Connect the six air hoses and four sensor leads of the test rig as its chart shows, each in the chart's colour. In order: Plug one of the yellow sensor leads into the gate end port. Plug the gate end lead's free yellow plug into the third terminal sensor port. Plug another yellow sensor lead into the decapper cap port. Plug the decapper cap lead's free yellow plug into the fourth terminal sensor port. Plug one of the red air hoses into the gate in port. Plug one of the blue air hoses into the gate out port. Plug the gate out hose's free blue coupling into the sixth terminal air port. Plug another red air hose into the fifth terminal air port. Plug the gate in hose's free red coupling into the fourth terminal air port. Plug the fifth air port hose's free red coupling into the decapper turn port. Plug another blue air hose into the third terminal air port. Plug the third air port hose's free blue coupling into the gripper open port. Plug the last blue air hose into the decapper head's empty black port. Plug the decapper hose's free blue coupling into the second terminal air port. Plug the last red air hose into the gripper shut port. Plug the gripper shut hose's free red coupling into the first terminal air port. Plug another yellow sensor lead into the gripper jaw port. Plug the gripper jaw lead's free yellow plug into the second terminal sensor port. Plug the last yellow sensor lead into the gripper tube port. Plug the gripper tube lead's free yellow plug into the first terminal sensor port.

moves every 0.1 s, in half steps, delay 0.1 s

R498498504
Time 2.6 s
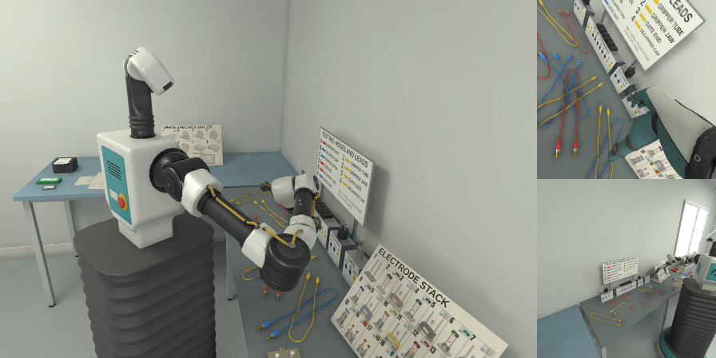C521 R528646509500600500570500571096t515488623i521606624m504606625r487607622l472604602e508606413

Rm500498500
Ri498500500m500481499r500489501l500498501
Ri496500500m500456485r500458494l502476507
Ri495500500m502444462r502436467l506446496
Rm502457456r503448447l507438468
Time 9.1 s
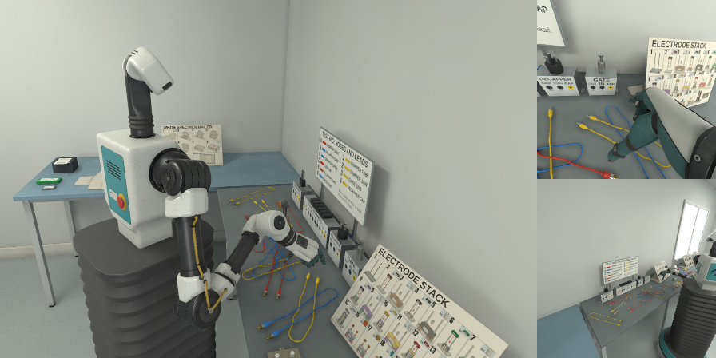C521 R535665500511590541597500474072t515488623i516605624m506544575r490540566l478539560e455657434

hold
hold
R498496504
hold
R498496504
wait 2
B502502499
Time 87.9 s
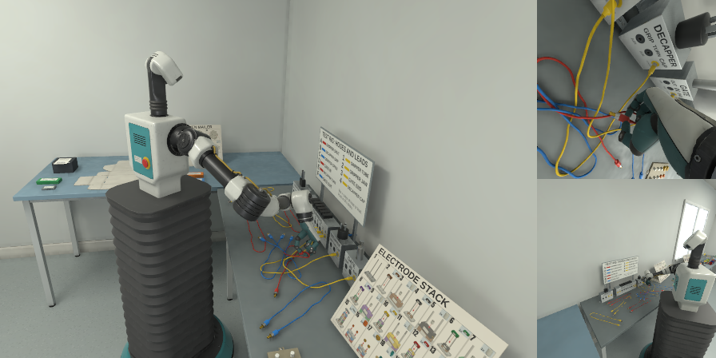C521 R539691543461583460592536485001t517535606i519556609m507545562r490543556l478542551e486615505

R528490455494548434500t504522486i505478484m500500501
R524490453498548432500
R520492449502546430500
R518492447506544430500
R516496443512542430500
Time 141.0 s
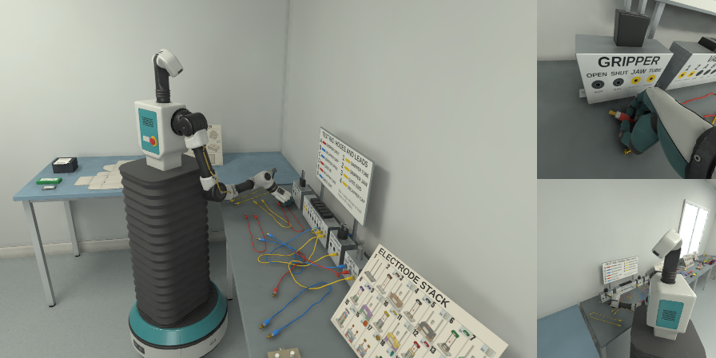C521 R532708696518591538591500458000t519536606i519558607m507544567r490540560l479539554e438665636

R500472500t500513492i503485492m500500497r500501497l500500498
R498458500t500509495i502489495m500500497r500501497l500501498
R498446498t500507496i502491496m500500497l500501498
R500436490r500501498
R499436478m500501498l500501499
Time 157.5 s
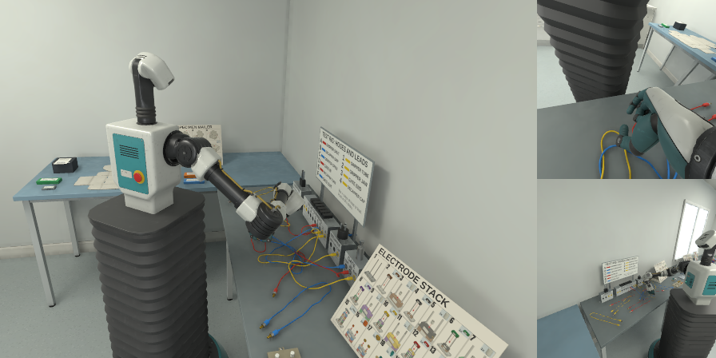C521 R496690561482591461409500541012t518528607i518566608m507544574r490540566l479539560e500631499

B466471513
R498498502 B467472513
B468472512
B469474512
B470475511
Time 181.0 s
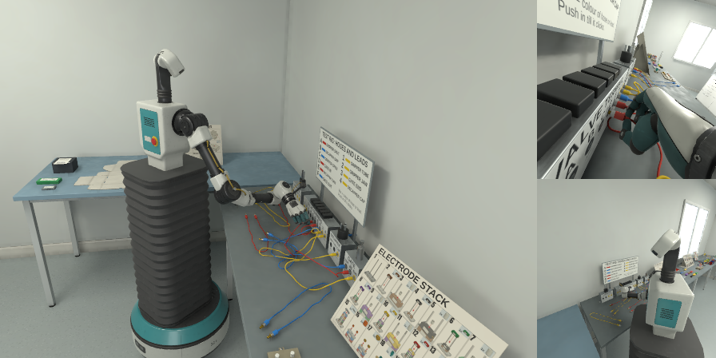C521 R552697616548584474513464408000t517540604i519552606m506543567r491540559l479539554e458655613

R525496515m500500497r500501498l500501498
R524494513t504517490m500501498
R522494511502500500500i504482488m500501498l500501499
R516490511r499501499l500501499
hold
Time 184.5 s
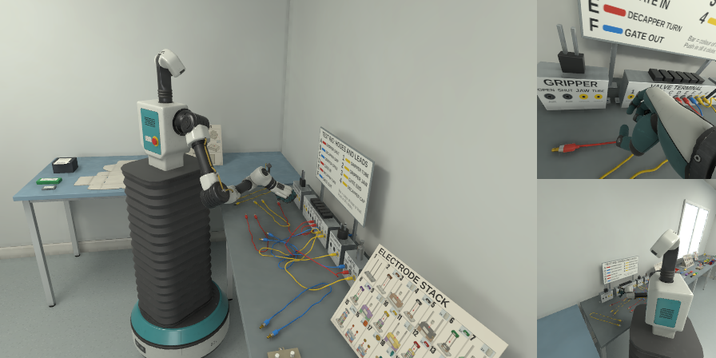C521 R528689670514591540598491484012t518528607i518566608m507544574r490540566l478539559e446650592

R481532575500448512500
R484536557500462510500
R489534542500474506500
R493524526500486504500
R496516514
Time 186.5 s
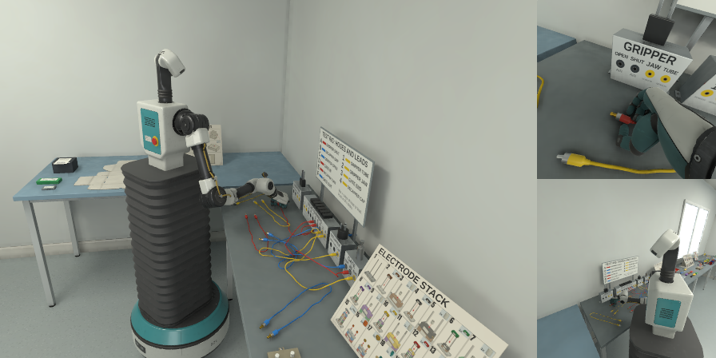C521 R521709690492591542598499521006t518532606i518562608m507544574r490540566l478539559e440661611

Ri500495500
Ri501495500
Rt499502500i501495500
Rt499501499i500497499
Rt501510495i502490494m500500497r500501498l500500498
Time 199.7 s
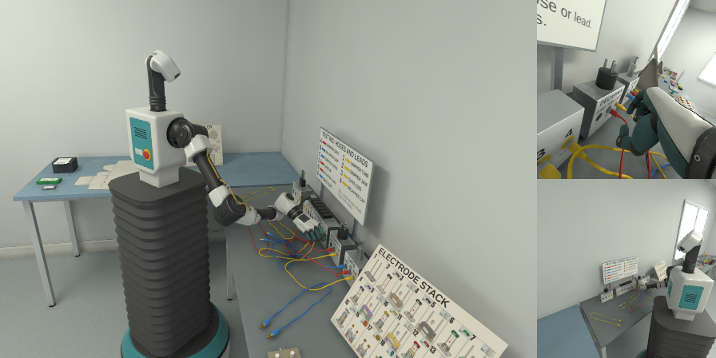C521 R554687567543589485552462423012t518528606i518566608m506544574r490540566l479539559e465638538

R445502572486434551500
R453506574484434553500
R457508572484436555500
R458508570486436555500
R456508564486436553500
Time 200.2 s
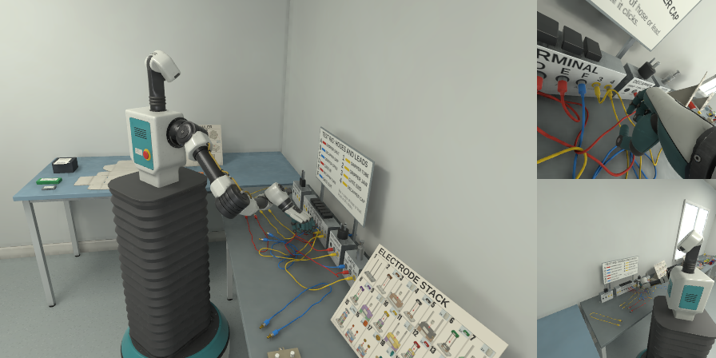C521 R541690584509599488594488468012t518528606i518566608m506544574r490540566l479539559e471625531

R454508562488434550500
R452508558490434550500
R450508554494432550500
R448506548496432548500
R446504544500430546500
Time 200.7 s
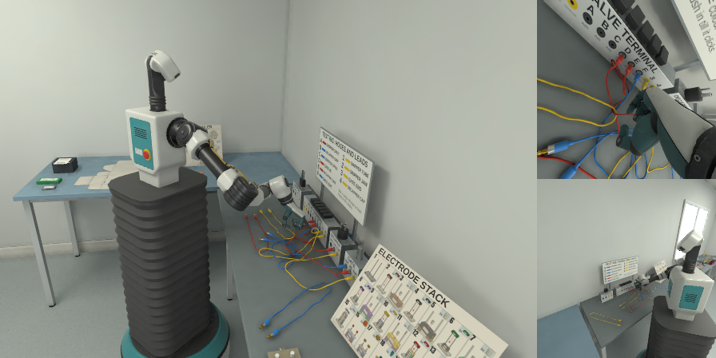C521 R528692596478594475594528522012t518528606i518566608m506544574r490540566l479539559e478619533

R441504540506430546500
R437504534508430544500
R435500530512430544500
R435498526515430541500
R435496522521428541500
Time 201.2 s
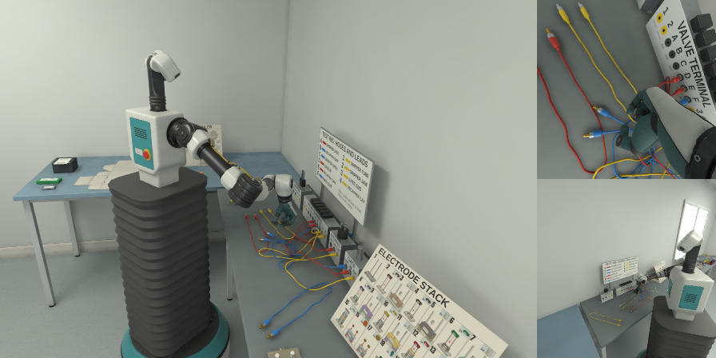C521 R512692604462585463545552572012t518528606i518566608m506544574r490540566l479539559e481618536

R433494518525430539500
R433492516529430535500
R432490512531430533500
R430490512535430531500
R430488514537432529500
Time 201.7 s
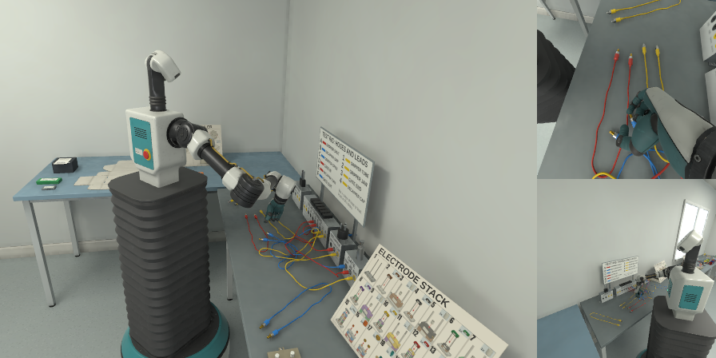C521 R497691607461584461488537592012t518528606i518566608m506544574r490540566l479539559e481620538

R431490516537432523500
R431492520537434519500
R431496526532440513500
R437498528528448509500
R447498528522462505500
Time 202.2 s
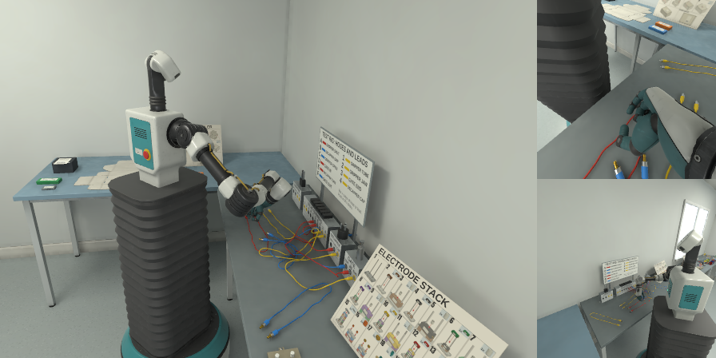C521 R481690612468589467439507579012t518528606i518566608m506544574r490540566l479539559e475634543

R461498521514476504500
R475498515508488502500
R486498508504494502500
R494498504
hold
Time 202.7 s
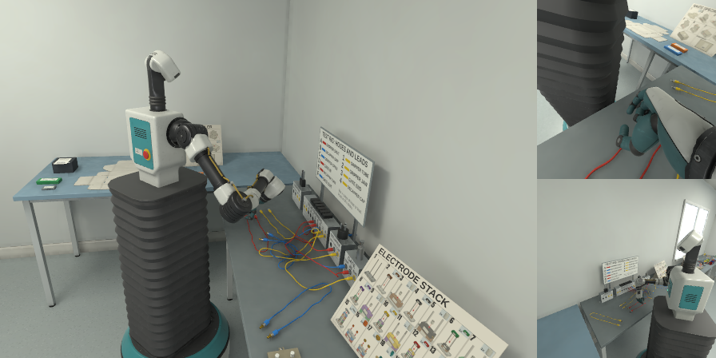C521 R475690615470591471430500571012t518528606i518566608m506544574r490540566l479539559e471640546

hold
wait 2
B498498500
B496496500
B494493501
B491490501
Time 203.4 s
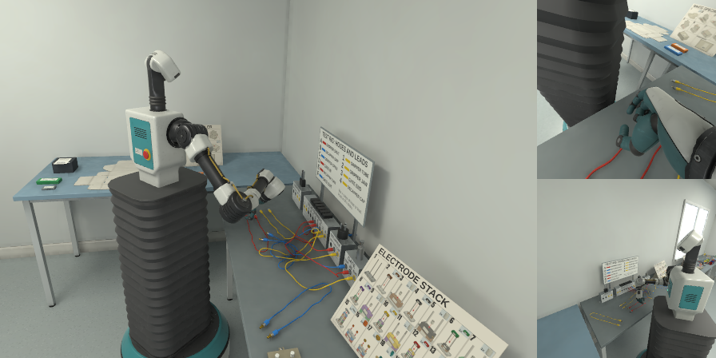C521 R476690614470591470430500571012t518528606i518566608m506544574r490540566l479539559e471640544

B489488501
B487486502
B485484502
B483481502
B482480502
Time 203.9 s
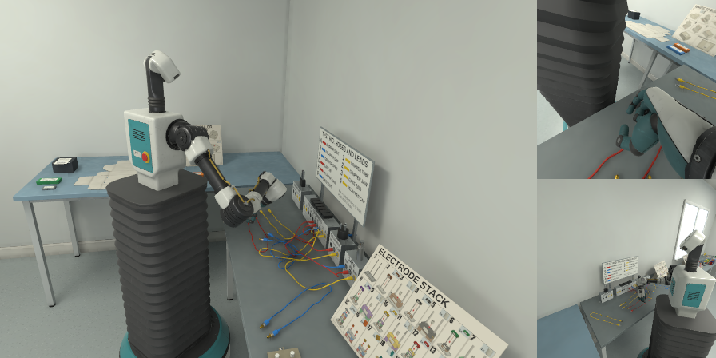C521 R477690605470591470429500571012t518528606i518566608m506544574r490540566l479539559e473640534

B480478503
B478476503
B476474503
B475472502
B473471503
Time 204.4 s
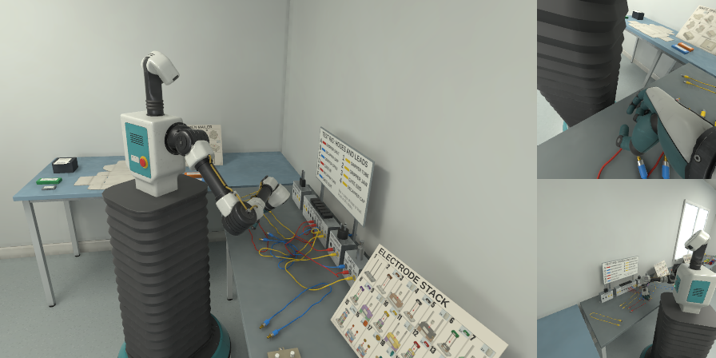C521 R480690590470591470429500570012t518528606i518566608m506544574r490540566l479539559e477640518

B472469503
B471468504
B470467503
B470467504
B469466504
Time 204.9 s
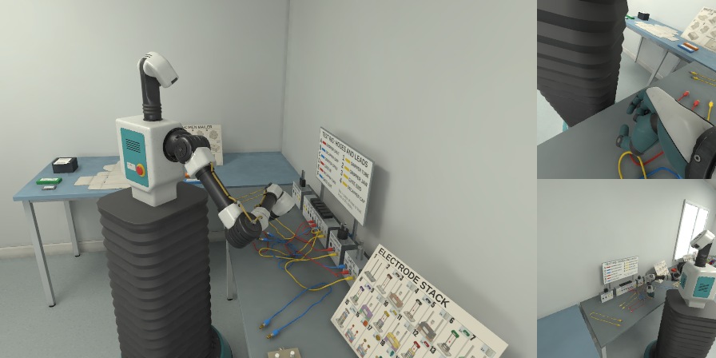C521 R484690569471591470428500569012t518528606i518566608m506544574r490540566l479539559e482640497

B468465504
B468465503
B468464504
B468464504
B467464504
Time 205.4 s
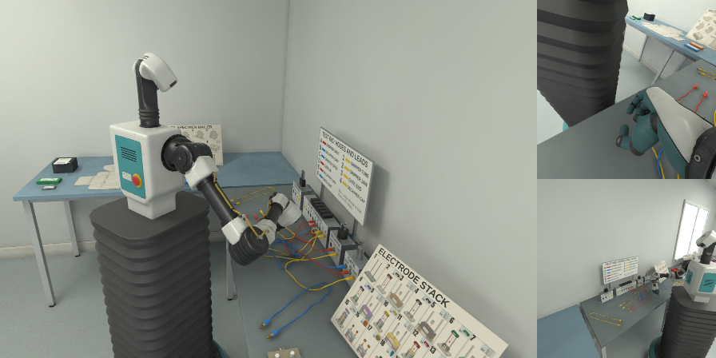C521 R490690543471591469427500568012t518528606i518566608m506544574r490540566l479539559e488640474

B468465503
B468465504
B468465504
B470467504
B471468503
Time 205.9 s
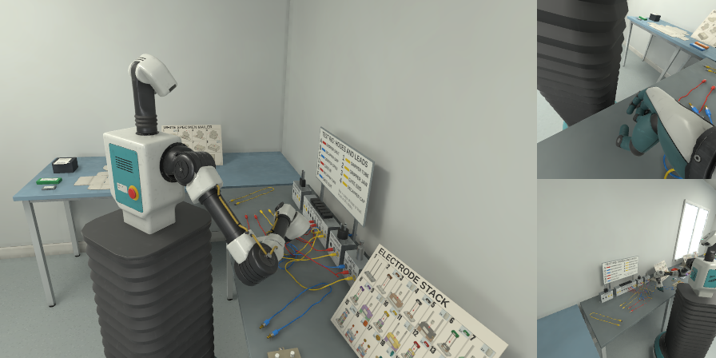C521 R495690520472591469426500567012t518528606i518566608m506544574r490540566l479539559e494640451

B471468503
B472469503
B473470503
B475473503
B476474503
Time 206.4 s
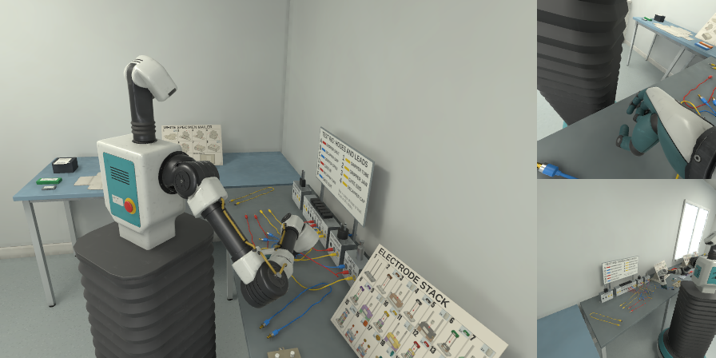C521 R499690502472591469425500566012t518528606i518566608m506544574r490540566l479539559e499640431

B478476503
B480477503
B482480502
B483481502
B485484502
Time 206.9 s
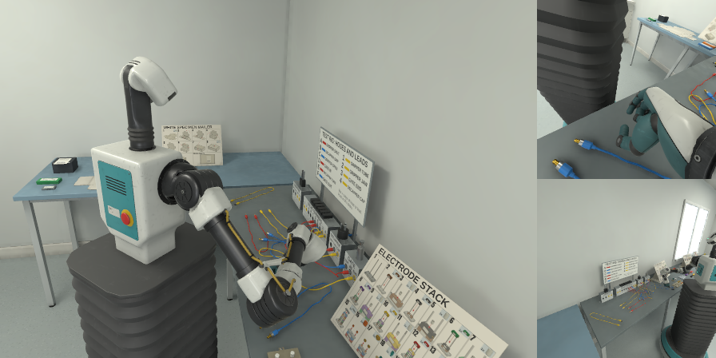C521 R503690488472591468425500566012t518528606i518566608m506544574r490540566l479539559e504640417

B487486502
B489488501
B491490501
B494493501
B496496500
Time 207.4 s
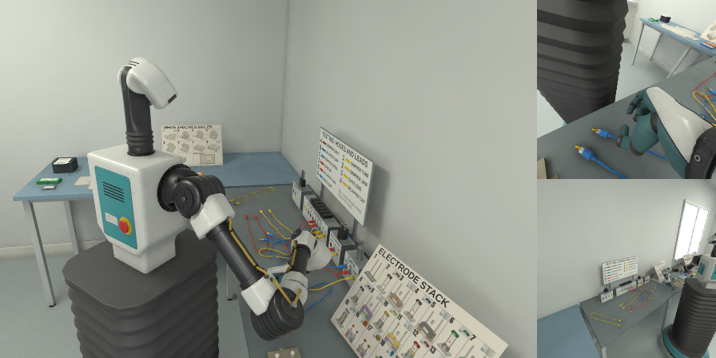C521 R505690479472591468424500565012t518528606i518566608m506544574r490540566l479539559e506640410

B498498500
hold
hold
hold
hold
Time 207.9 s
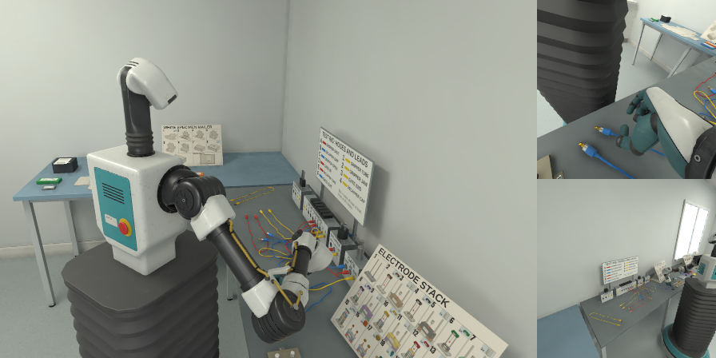C521 R505690479472591468424500565012t518528606i518566608m506544574r490540566l479539559e506640409

R498508494
R496518488
R491534480500498500500
R489542474
R489548472
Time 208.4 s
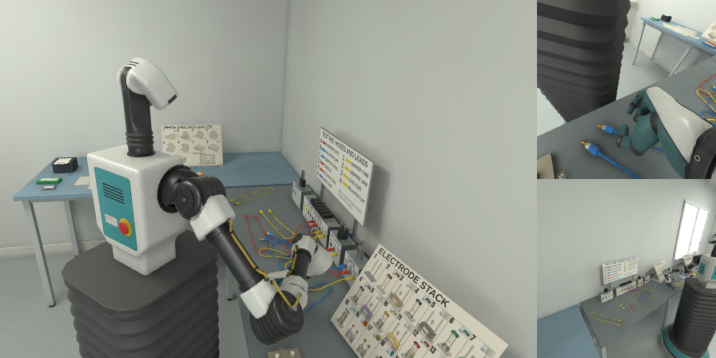C521 R504695476472591468424500565012t518528606i518566608m506544574r490540566l479539559e503642407

R491550472500498500500
R493546482
R496540490
R498532498
R498524500
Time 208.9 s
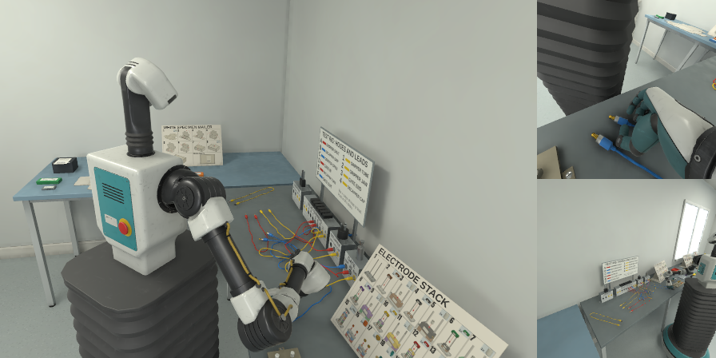C521 R503706471472591468423499564012t518528606i518566608m506544574r490540566l479539559e497647407

R498514502
R500506502t500505500i501495500
Ri500495500
hold
Ri500495500
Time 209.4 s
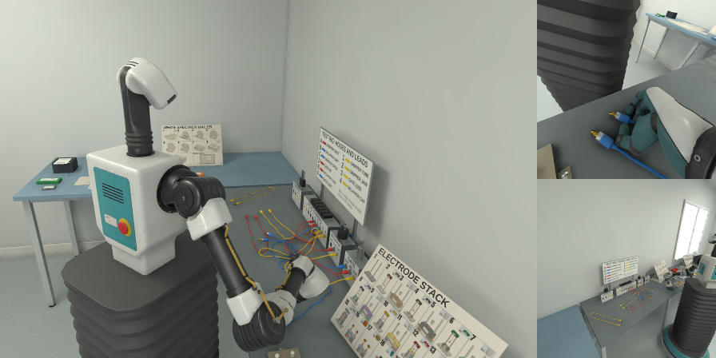C521 R503709471473591468423499564006t519532606i518562607m506544574r490540566l479539559e496648409

hold
Rt499501501i501496501
Ri500501501
Rt500506497i501494497m500500499r500500499l500500499
Rt500514492i502487491m500500497r500500497l500500497
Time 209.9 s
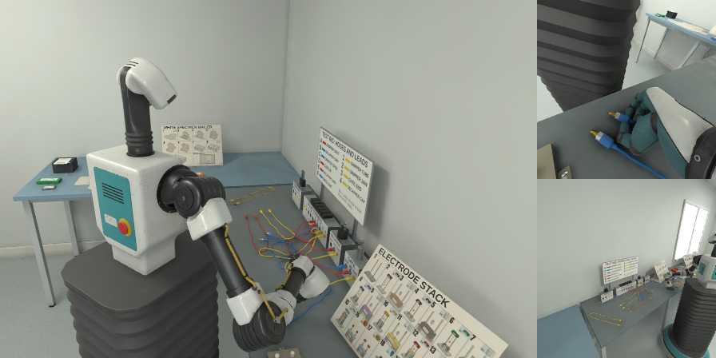C521 R503709471473591468423500564002t519534606i519559607m506544574r490540566l479539559e496648408

R498502500t502520488i504481487
Rm500500497r500500497
Rt502520489i501480487m500500497r500500497l501500498
Ri503481488m500500497l501501498
Rm500500497r500500497l501501498
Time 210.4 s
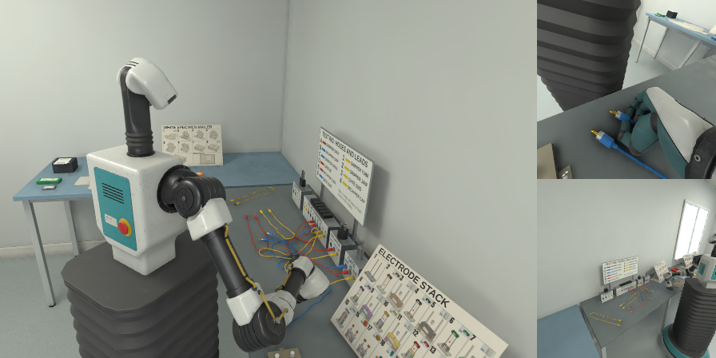C521 R503709471473591468423500564000t519536605i519557606m506544569r491540561l479540555e495648408

Rm500500497r500500497l500500498
hold
Rm500500497r499501498l500500498
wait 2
R498494502m500501498r500501499l500501499
R498486502
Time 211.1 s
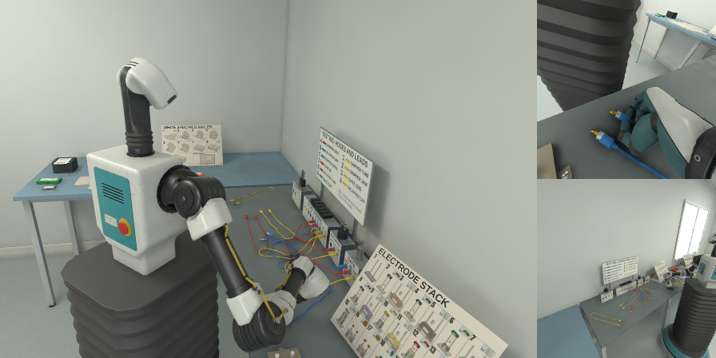C521 R503709471473591468423499564000t519536605i519557607m506544564r490541557l479541552e496648408

R498480502t502518489i504482489r500501499l500501499
R500474502498498500500t501514492i503486492m500501498r500501498l500501498
R500460506498498502500t501509495i502490495
R504442512496500506500t501508496i502491496r500501499
R509418518490504510500r499502500
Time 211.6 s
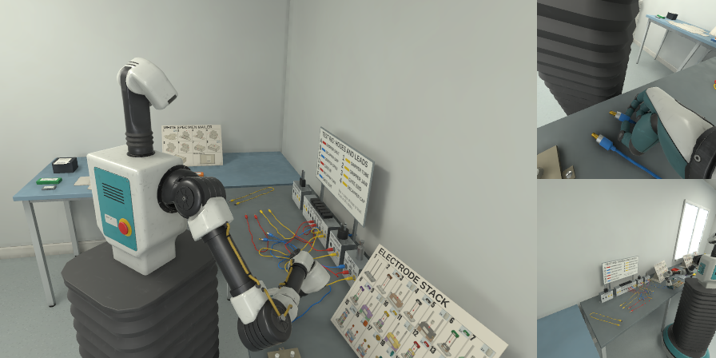C521 R503701472472590467423499563001t518535605i519557607m506546561r490542555l478542550e500644407

R513398524486508512500m500500501
R517386533484514513500
R519384539487520514500t501511494i501489493l500500501
R522386547489522514500t502513493i502487492
R524386551488524512500t502515491i503485490
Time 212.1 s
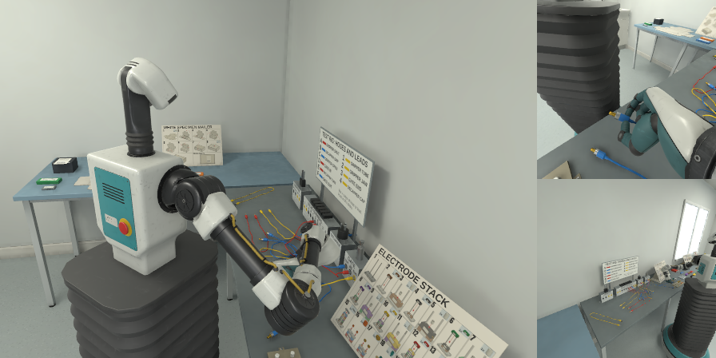C521 R507675479458582462431499572001t519535605i518557607m506546562r489544556l478542551e516630409

R526386555490524510500t502517490i504483489m500499500r500499500
R526388555492526508500t502519489i504482488
R526388555496526508500t502520488i504481487
R524390555496526506500
R522388555498526506500
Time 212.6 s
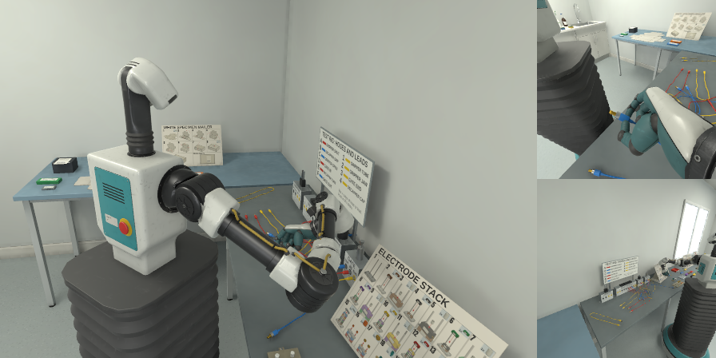C521 R513649492445577467447499585000t519535605i519557607m506545562r490543556l478542551e525620415

R522388555500526504500
R522388553502528504500
R522386553502530504500
R520386549504530502500
R518384549504532502500
